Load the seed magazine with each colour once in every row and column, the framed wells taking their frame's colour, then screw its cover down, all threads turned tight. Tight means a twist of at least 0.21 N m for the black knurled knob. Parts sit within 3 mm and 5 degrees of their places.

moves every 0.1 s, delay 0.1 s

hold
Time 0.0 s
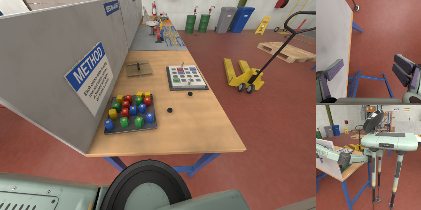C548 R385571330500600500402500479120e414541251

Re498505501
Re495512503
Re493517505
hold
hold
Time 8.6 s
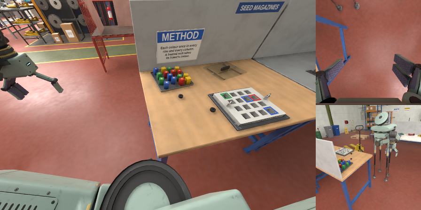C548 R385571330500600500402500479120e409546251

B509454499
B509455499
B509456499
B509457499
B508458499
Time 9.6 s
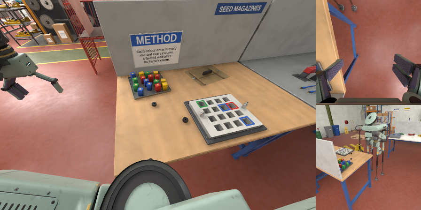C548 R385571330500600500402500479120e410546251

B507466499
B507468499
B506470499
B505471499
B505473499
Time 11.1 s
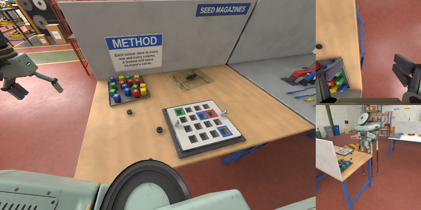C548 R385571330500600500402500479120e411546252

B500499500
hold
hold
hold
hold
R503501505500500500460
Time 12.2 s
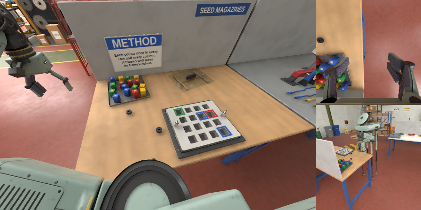C548 R391574342500600500403500476094e412547259

R525516547500496500460
R525516547500496500461
R523516546501496501500e511505538
R523515546501496501500e514504538
R524515546501496500500e517506540
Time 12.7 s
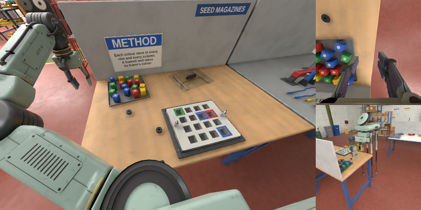C548 R402582364500600499405500469052e417550280

R525516547500496500500e522506543
R523516546500495500500
R523515546501496500500
R521515542501496501500
R520513538501497501500
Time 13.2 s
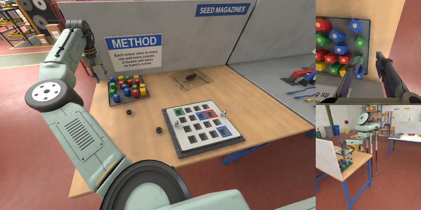C548 R416592391501600499408500461041e429553303

R514509527501498501500
R508505517
R503502508501499500500
hold
R499500500
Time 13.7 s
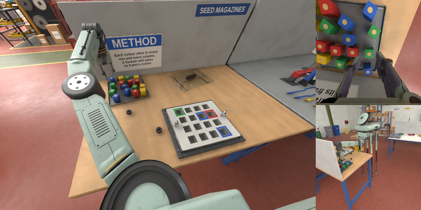C548 R422595402500600500409500458041e442556316

hold
hold
R499504500
R499509500
R499518500
R499525500
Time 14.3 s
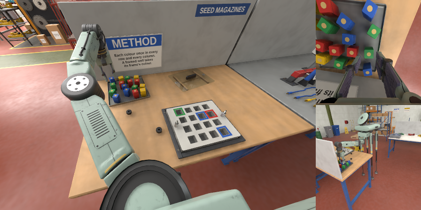C548 R422597402500600500409500458041e441557316

R498528500e491510496
R499526499
R500519500
R500512500
R500505500
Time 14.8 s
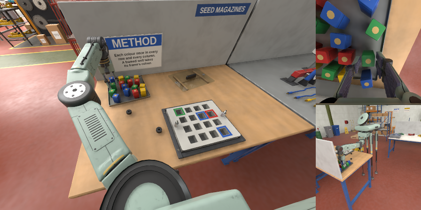C548 R421609401500600500409500458041e436562314

hold
R500500500
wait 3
R500500500500500500485
hold
hold
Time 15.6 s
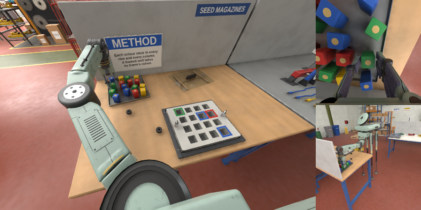C548 R421611401500600500409500458041e436563313

hold
hold
hold
R500497500500501500492
R500491500
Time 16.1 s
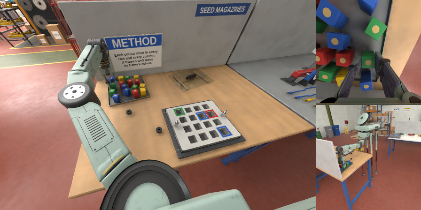C548 R421611401500600500409500458033e436563313

R500480500
R500467500
R507462497
R519466491
R530477484499501501500e486485482
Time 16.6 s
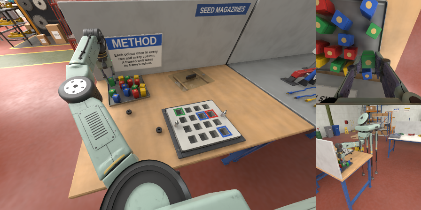C548 R422599401500600500409500459033e439558314

R540490479499502500500e480491477
R546499475499503499500e479497477
R548502475e483500479
R548502475499502499500e489499486
R549502475499503499500e492499489
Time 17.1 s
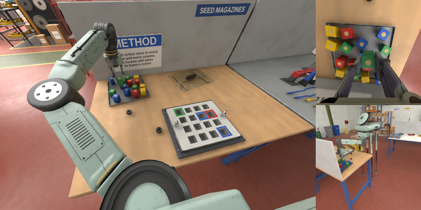C548 R443593390499600500408499462033e429553303

R549501475e494499491
R550501474500502499500e497497495
R548501475499503499500
R548501475499503499500
R550502475
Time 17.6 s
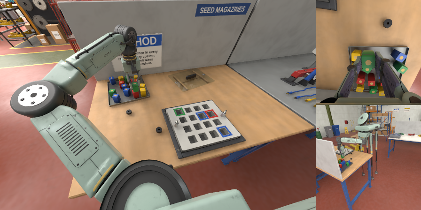C548 R468593377499600500406499466033e427552299

R550502475500502499500e506495505
R550501475500503499500e508493507
R549501474e510494510
R549501475499502499500e513494512
R550502475499503499500e516493514
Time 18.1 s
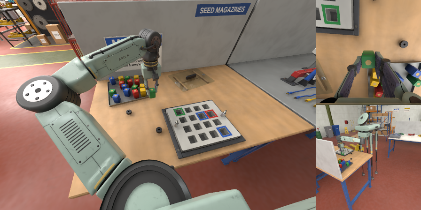C548 R494594363499600500405499470033e430550302

R548501475500503500500
R548501475500503500500
R546501476
R542501479499502499500
R534500483e518493512
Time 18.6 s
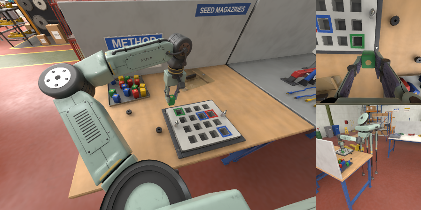C548 R518595351499600500403499475033e440546311

R523500488500501499500
R512500494
hold
hold
hold
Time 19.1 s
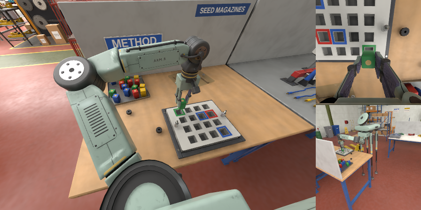C548 R531595344500600500403500476033e446544315

hold
R499505500
R499511499
R498519499
R498525500
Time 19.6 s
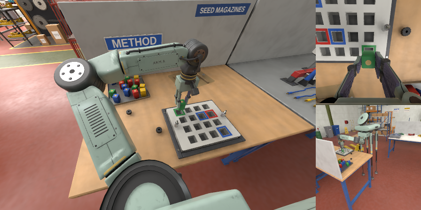C548 R531597344500600500403500476033e446545315

R499525500
R500522500
R500517500e499505501
R500512500
R500506500
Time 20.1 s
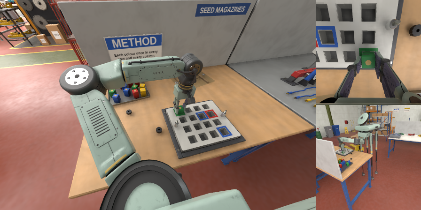C548 R530610344500600500403500476033e445550316

hold
hold
R500500500500500500510
R500500500500500500508
hold
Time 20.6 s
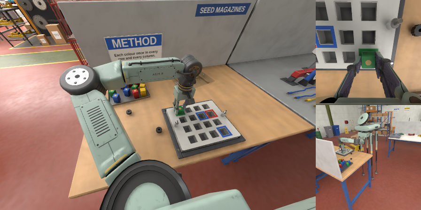C548 R530611344500600500403500476037e444550316

hold
hold
R500494500
R500487500
R499475500
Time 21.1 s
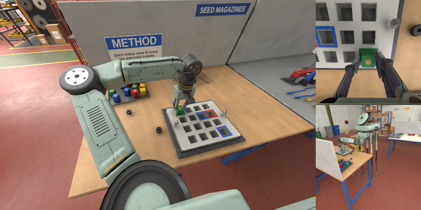C548 R530609344500600500403500476041e444550316

R495467503
R482472512e493490490
R468483521e485497486
R459494526e481505486
R456500529e481509487
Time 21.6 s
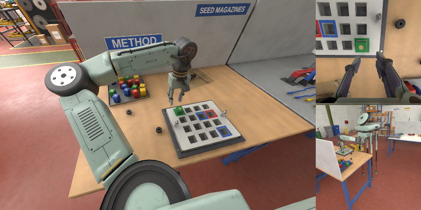C548 R521597350500600500403500476041e441546312

R456503529e483509488
R456503529500499501500e485509489
R455503529e488508491
R455503529e490507492
R456503528e492507494
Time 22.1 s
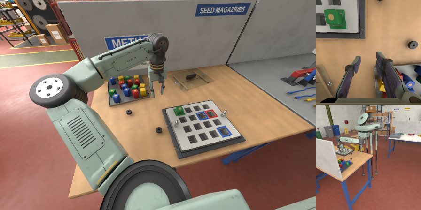C548 R499598364500600499403500476041e432551306

R455503529e494506496
R456502529e496506498
R455502530501499500500e498505500
R456503529e500505502
R456503529e503504505
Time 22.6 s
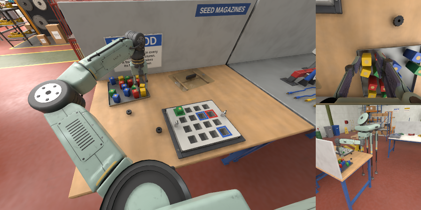C548 R473599381500600499403500475041e430555304

R456502530e506503508
R456502530
R457502529501499501500
R457503529
R460503527
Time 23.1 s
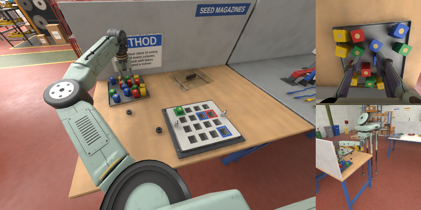C548 R452600395500600499403500474041e433557309

R466502524
R475501518
R486500511
R494500506
hold
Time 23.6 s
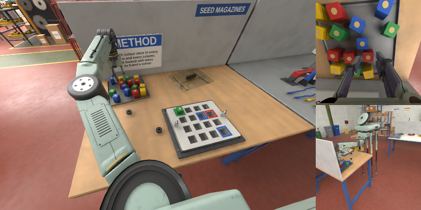C548 R435601406500600499403500474041e443559318

hold
hold
R500504500
R501509500
R501517500
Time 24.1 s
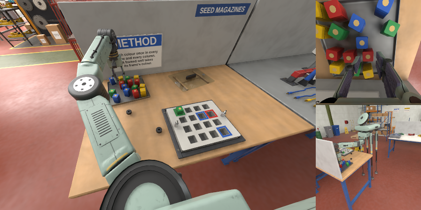C548 R435602406500600500403500474041e443559318

R501522500e494507499
R500520500
R500512500
R500506500
hold
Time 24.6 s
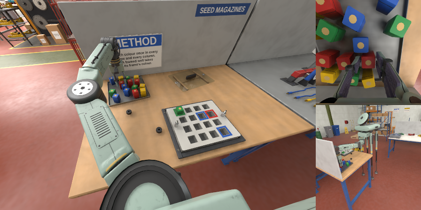C548 R435611406500600500403500474041e440563317

hold
hold
R500500500500500500485
hold
hold
hold
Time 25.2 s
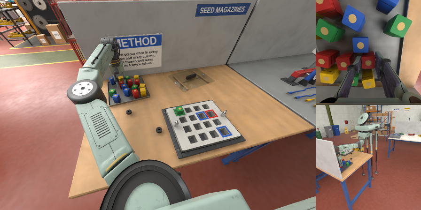C548 R435611406500600500403500474034e440563317

hold
hold
R500496500
R500490500
R500478500
R500465500
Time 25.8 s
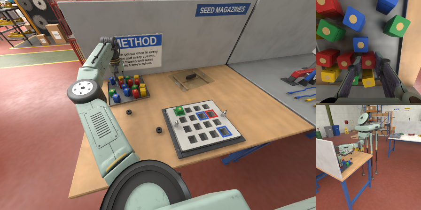C548 R435609406500600500403500474033e441562317

R508461495
R521468485e491481488
R531480476e479486478
R540491469e475492475
R545499466e477497477
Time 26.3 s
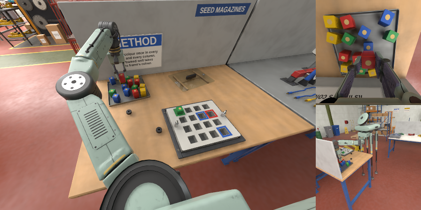C548 R443593401499600501403499474033e439554313

R547501465e482498481
R546501466e487499485
R547502465499501499500e491497488
R546501465
R547501465
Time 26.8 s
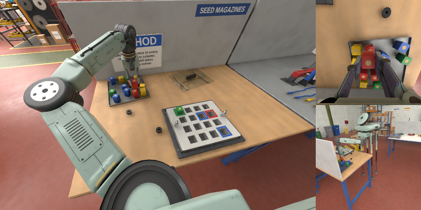C548 R467593383499600501403499474033e429552303

R546501466
R547502466e502495500
R546502466e504493501
R546501466e506493504
R548501465499501499500e509493507
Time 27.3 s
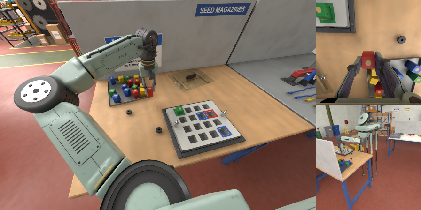C548 R491594364499600501403499475033e429549301

R546501466e511492509
R546501466e514492511
R547501465e517490513
R546501466e519490514
R546501467e522499521
